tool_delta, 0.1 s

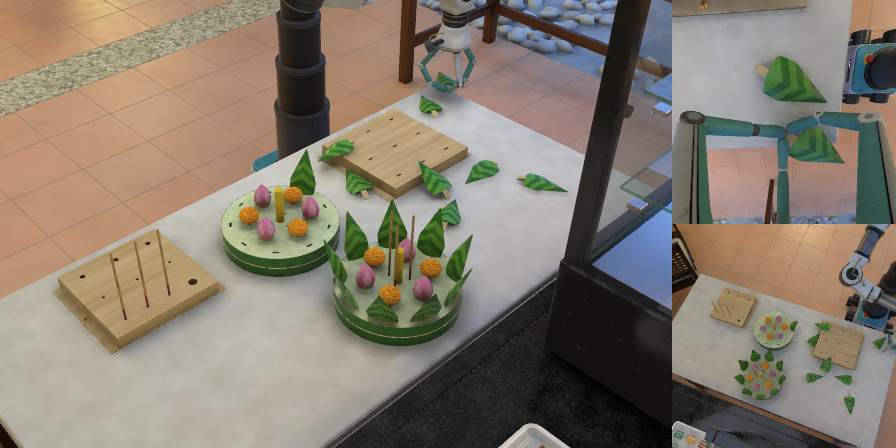R 269 1050 1824, 1 100 0, -16 0 99, 5, tips 0 -5 166, 10 5 167, -10 4 167. Base. Camera 1056, -1 62 78, 100 1 0

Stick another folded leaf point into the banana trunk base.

R540466463500501484495t500501500i496499498m504499499 B500500500
